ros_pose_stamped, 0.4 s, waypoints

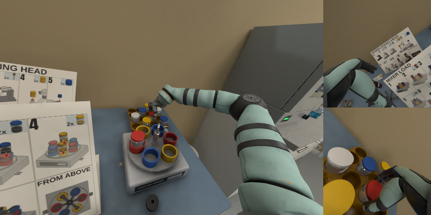R 660 -389 59, 0 1 -100, 97 -25 0, 51, tips 13 6 105, 18 70 105, 4 68 105. L 457 265 455, 0 0 -100, -100 0 0, 81, tips 13 10 103, 18 -89 104, 3 -90 105. Base. Head -38 15. Camera 239 -58 416, 64 -59 -49, -58 -79 19
right_pose: {position: {x: 0.6604, y: -0.3889, z: 0.0593}, orientation: {x: -0.791, y: -0.612, z: -0.002, w: 0.003}}
right_gripper: {position: 0.0507}
right_thumb: {thumb_x: 0.0131, thumb_y: 0.0057, thumb_z: 0.1048}
right_index: {index_x: 0.0181, index_y: 0.0696, index_z: 0.1054}
right_middle: {middle_x: 0.0036, middle_y: 0.0685, middle_z: 0.1052}
left_pose: {position: {x: 0.4573, y: 0.2654, z: 0.4548}, orientation: {x: 0.707, y: -0.707, z: 0.000, w: 0.001}}
left_gripper: {position: 0.0806}
left_thumb: {thumb_x: 0.0127, thumb_y: 0.0103, thumb_z: 0.1033}
left_index: {index_x: 0.0178, index_y: -0.0890, index_z: 0.1043}
left_middle: {middle_x: 0.0035, middle_y: -0.0895, middle_z: 0.1053}
base: {forward: 0.0000, left: 0.0000, turn_left: 0.000}
head: {pan: -0.662, tilt: 0.262}

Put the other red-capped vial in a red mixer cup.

right_pose: {position: {x: 0.6602, y: -0.3895, z: 0.0525}, orientation: {x: -0.791, y: -0.612, z: -0.002, w: 0.002}}
right_gripper: {position: 0.0382}
right_thumb: {thumb_x: 0.0131, thumb_y: 0.0113, thumb_z: 0.1048}
right_index: {index_x: 0.0181, index_y: 0.0617, index_z: 0.1055}
right_middle: {middle_x: 0.0037, middle_y: 0.0604, middle_z: 0.1053}
left_pose: {position: {x: 0.4568, y: 0.2661, z: 0.4548}, orientation: {x: 0.707, y: -0.707, z: 0.000, w: 0.001}}
base: {forward: 0.0003, left: 0.0005, turn_left: 0.000}
